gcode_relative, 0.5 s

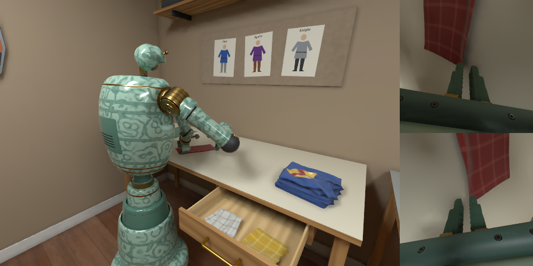R 511 -145 834, 31 50 -81, 43 68 59, 12. L 304 -17 835, 30 50 -81, -43 -69 -59, 12. Base. Camera -505 -884 1320, 72 63 -29, 66 -75 -1

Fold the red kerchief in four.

T1 G91 G1 X-1.8 Y1.6 Z6.5 A0.0 B1.9 C-3.6 S16.9
T2 G91 G1 X8.6 Y4.0 Z6.5 A-2.0 B1.1 C-4.3 S16.8
